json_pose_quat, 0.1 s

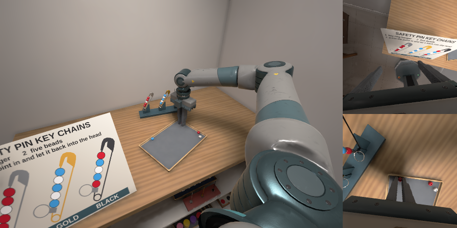R 522 -599 838, 0 0 -100, -100 3 0, 14. L 514 94 1172, 0 0 -100, 0 -100 0, 128. Base. Head -48 37. Camera 114 -67 1402, 54 -59 -60, -74 -67 0
{"right": {"position": [0.522, -0.599, 0.838], "rotation": [0.001, 0.698, -0.716, -0.002], "gripper": 0.014}, "left": {"position": [0.514, 0.094, 1.172], "rotation": [0.001, -1.000, -0.001, 0.001], "gripper": 0.128}, "base": [0.000, 0.000, 0.000], "head": [-0.831, 0.643]}

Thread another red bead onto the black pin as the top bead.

{"right": {"position": [0.522, -0.600, 0.857], "rotation": [0.001, 0.689, -0.725, -0.003], "gripper": 0.011}, "left": {"rotation": [0.000, -1.000, -0.001, 0.001]}}
